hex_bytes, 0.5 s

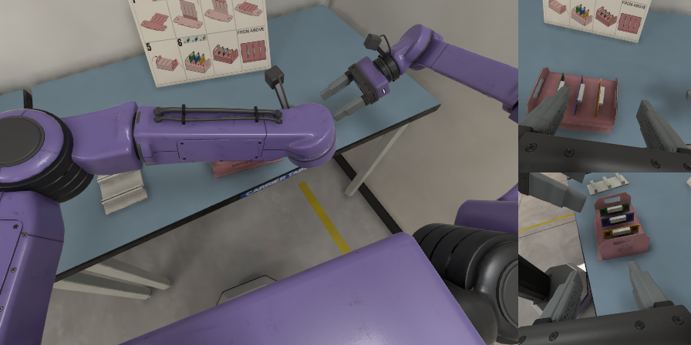R 183 456 458, -78 57 -24, -29 0 96, 64. L 25 418 383, -22 62 75, 96 1 27, 94. Base. Head -20 60. Camera 614, 0 87 50, 100 0 0

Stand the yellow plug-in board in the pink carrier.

80080080080080080050D7F87FD7B0800800800000800800800800800
